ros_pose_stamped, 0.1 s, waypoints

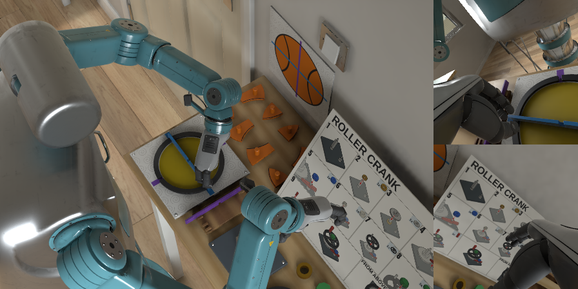R 476 -263 234, 0 0 -100, 100 0 0, 96, tips 15 -12 123, 21 106 124, 4 106 125. L 359 32 48, -3 -1 -100, 59 81 -2, 14, tips 15 -33 124, 21 -61 125, 4 -62 125. Camera 130 -782 1576, 16 49 -86, 93 -37 -4
right_pose: {position: {x: 0.4760, y: -0.2632, z: 0.2341}, orientation: {x: -0.707, y: -0.707, z: 0.000, w: 0.000}}
right_gripper: {position: 0.0960}
right_thumb: {thumb_x: 0.0150, thumb_y: -0.0120, thumb_z: 0.1231}
right_index: {index_x: 0.0212, index_y: 0.1056, index_z: 0.1243}
right_middle: {middle_x: 0.0040, middle_y: 0.1063, middle_z: 0.1253}
left_pose: {position: {x: 0.3591, y: 0.0317, z: 0.0475}, orientation: {x: -0.309, y: -0.951, z: 0.008, w: 0.015}}
left_gripper: {position: 0.0137}
left_thumb: {thumb_x: 0.0148, thumb_y: -0.0328, thumb_z: 0.1240}
left_index: {index_x: 0.0214, index_y: -0.0614, index_z: 0.1253}
left_middle: {middle_x: 0.0041, middle_y: -0.0616, middle_z: 0.1251}

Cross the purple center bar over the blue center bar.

right_pose: {position: {x: 0.4762, y: -0.2627, z: 0.2340}, orientation: {x: -0.706, y: -0.708, z: 0.000, w: 0.000}}
left_pose: {position: {x: 0.3735, y: -0.0055, z: 0.0471}, orientation: {x: -0.058, y: -0.998, z: 0.004, w: 0.002}}
left_gripper: {position: 0.0138}
left_thumb: {thumb_x: 0.0149, thumb_y: -0.0334, thumb_z: 0.1240}
left_index: {index_x: 0.0215, index_y: -0.0614, index_z: 0.1253}
left_middle: {middle_x: 0.0041, middle_y: -0.0607, middle_z: 0.1250}
